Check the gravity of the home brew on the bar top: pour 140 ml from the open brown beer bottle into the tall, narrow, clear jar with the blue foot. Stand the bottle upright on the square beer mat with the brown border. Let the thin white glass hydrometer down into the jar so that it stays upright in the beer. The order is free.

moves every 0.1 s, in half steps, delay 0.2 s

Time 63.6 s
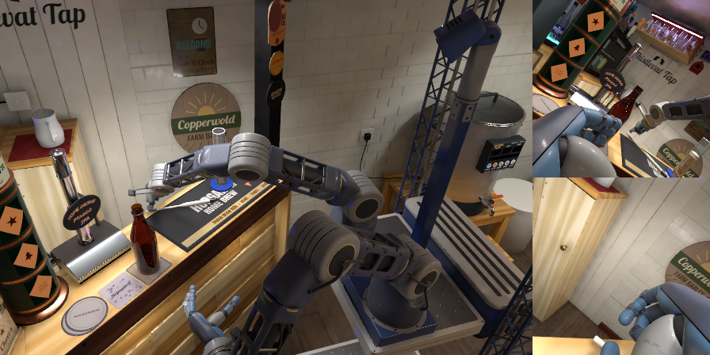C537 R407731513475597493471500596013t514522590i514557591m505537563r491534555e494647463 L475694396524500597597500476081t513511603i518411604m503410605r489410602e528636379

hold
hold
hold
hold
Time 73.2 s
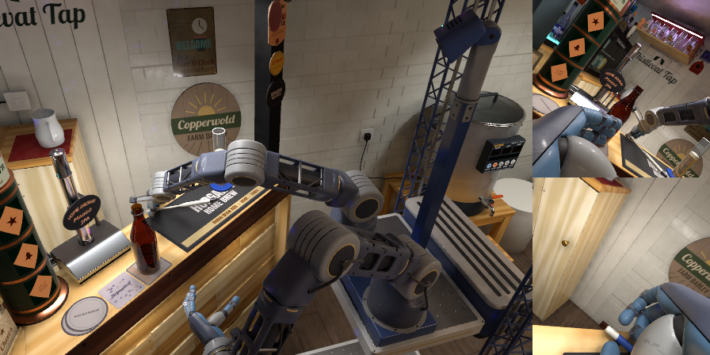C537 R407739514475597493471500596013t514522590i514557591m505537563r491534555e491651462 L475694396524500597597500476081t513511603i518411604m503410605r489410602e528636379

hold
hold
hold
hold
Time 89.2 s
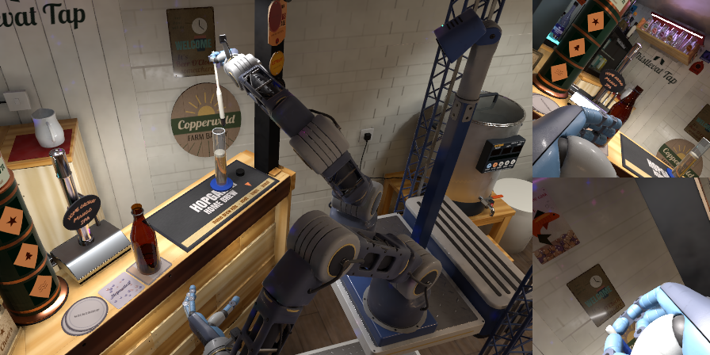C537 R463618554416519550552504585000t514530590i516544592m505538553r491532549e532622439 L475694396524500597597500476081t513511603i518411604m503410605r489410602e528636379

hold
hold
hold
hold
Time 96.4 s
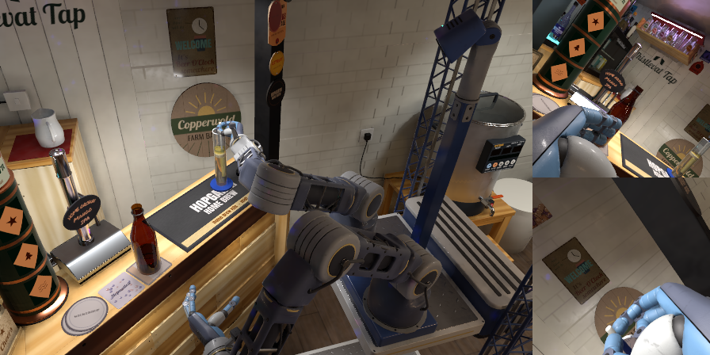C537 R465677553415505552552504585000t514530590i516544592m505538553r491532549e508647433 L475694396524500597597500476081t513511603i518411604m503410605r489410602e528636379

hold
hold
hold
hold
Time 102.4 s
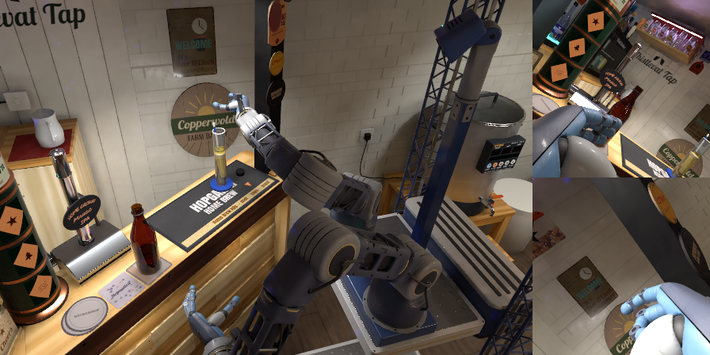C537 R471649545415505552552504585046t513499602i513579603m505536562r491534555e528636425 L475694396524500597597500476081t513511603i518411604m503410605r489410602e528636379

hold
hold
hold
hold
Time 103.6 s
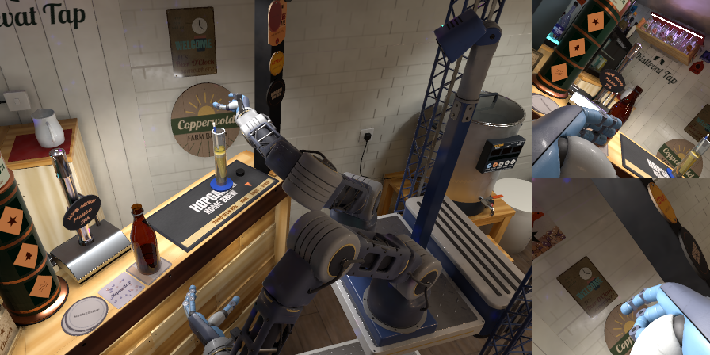C537 R471649545415505552552504585046t513499602i513579603m505536562r491534555e528636425 L475694396524500597597500476081t513511603i518411604m503410605r489410602e528636379

hold
hold
hold
hold
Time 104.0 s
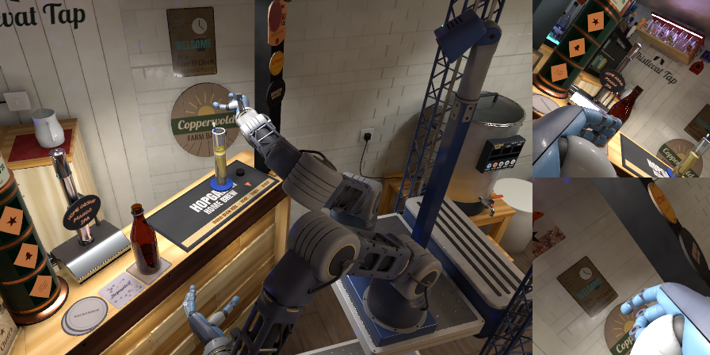C537 R471649545415505552552504585046t513499602i513579603m505536562r491534555e528636425 L475694396524500597597500476081t513511603i518411604m503410605r489410602e528636379

hold
hold
hold
hold
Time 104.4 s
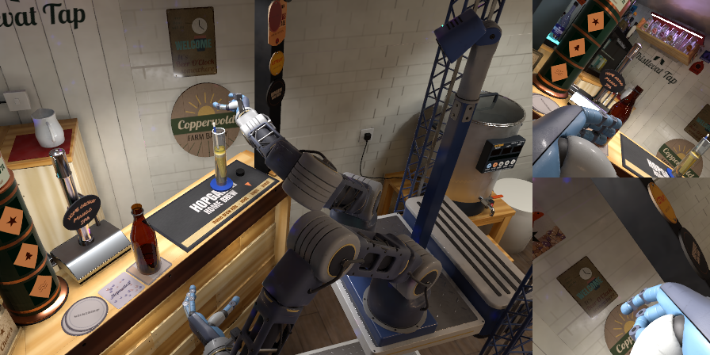C537 R471649545415505552552504585046t513499602i513579603m505536562r491534555e528636425 L475694396524500597597500476081t513511603i518411604m503410605r489410602e528636379

hold
hold
hold
hold
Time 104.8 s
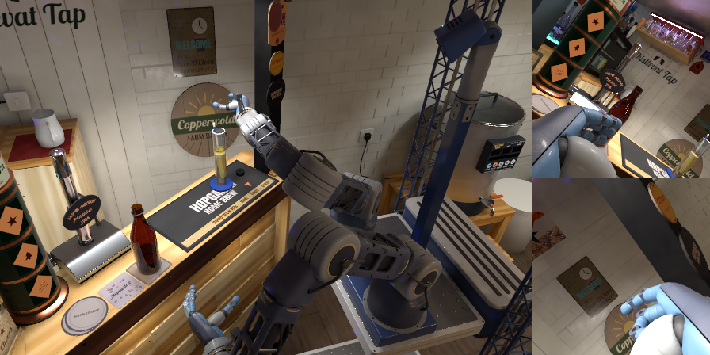C537 R471649545415505552552504585046t513499602i513579603m505536562r491534555e528636425 L475694396524500597597500476081t513511603i518411604m503410605r489410602e528636379

hold
hold
hold
hold
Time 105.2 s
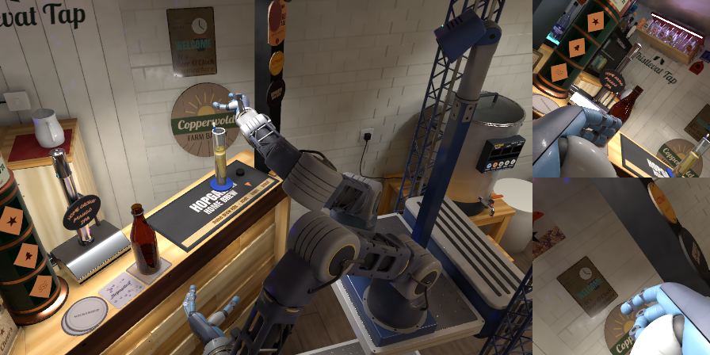C537 R471649545415505552552504585046t513499602i513579603m505536562r491534555e528636425 L475694396524500597597500476081t513511603i518411604m503410605r489410602e528636379

hold
hold
hold
hold
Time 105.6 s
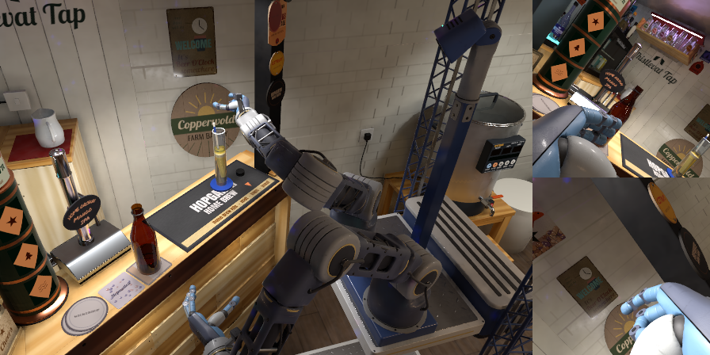C537 R471649545415505552552504585046t513499602i513579603m505536562r491534555e528636425 L475694396524500597597500476081t513511603i518411604m503410605r489410602e528636379

hold
hold
hold
hold
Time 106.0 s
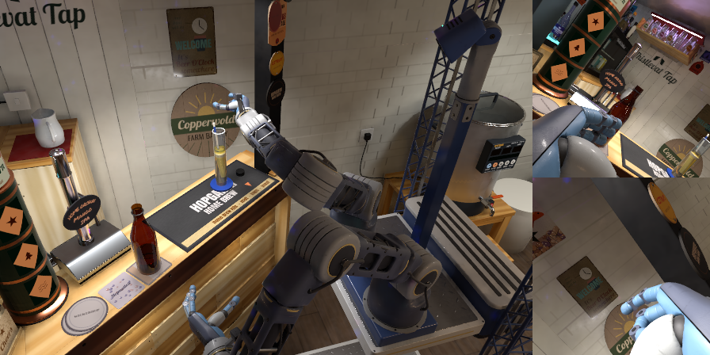C537 R471649545415505552552504585046t513499602i513579603m505536562r491534555e528636425 L475694396524500597597500476081t513511603i518411604m503410605r489410602e528636379

done
